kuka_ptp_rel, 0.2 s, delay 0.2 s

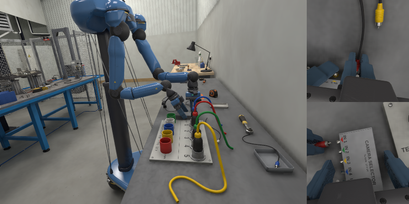R joints -10 -18 117 -8 -68 16, 437 -186 24, 53 -5 -85, -9 -100 0, 94. L joints -37 27 69 4 -93 123, 493 -114 25, 0 -8 -100, 100 -8 0, 11. Torso joints 743. Base. Camera 438 -1172 444, -19 93 -31, 98 17 -9

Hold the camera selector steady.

R: PTP_REL {A1 0.06, A2 0.06, A3 -0.14, A4 0.04, A5 0.09, A6 -0.05}
R: GRIP(54.0)
L: PTP_REL {A1 -0.02, A2 0.20, A3 -0.43, A4 0.00, A5 0.21, A6 0.01}
L: GRIP(0.0)
